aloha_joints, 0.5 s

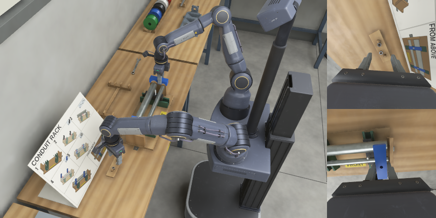R joints -4 28 13 93 153 -68 31, 478 -155 154, 0 1 -100, -6 -100 -1, 30. L joints 18 45 15 69 146 -68 63, 578 326 63, 0 1 -100, 84 -55 0, 56. Torso joints 507. Base. Camera 193 1067 1245, 15 -67 -73, -97 -23 1
[0.315, 0.789, 0.262, 1.206, 2.554, -1.178, 1.092, 0.51, -0.075, 0.487, 0.220, 1.615, 2.673, -1.185, 0.543, 0.27, 0.507, 0.000, 0.000, 0.000]

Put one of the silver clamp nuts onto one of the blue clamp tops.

[0.311, 0.789, 0.259, 1.202, 2.559, -1.184, 1.462, 0.23, -0.145, 0.568, 0.227, 1.543, 2.658, -1.214, 0.615, 0.22, 0.506, 0.000, 0.000, 0.000]
